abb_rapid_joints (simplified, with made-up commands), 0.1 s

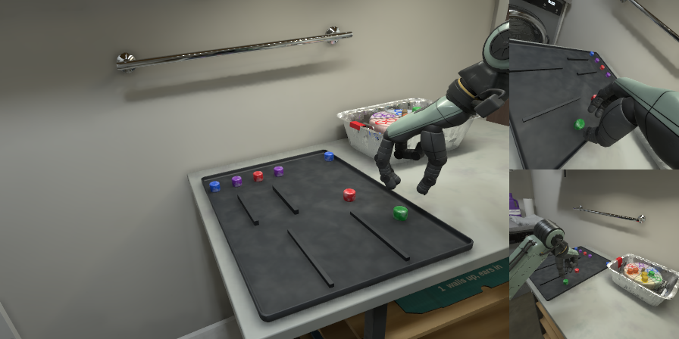R joints -12 -3 136 23 -102 -27, 432 166 84, 0 0 -100, 64 77 0, 33, tips 19 30 149, 31 82 150, 8 82 150, -13 49 79. Torso joints 602. Camera -122 405 386, 91 7 -41, 3 -99 -10
MoveAbsJ [-11.6,-2.7,135.8,22.5,-101.6,-27.5], v10, fine, tool0;
g_MoveTo 32.9;
Set_thumb [19.1,30.0,148.9];
Set_index [31.0,81.9,150.4];
Set_middle [8.0,81.9,150.1];
Set_ring [-13.4,48.5,79.4];
Set_torso [601.6];

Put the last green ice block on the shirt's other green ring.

MoveAbsJ [-11.9,-3.4,135.0,22.3,-100.3,-27.8], v40, fine, tool0;
g_MoveTo 32.7;
Set_thumb [19.4,30.9,149.0];
Set_index [30.9,81.9,150.4];
Set_middle [7.9,81.9,150.1];
Set_ring [-13.4,48.0,78.6];
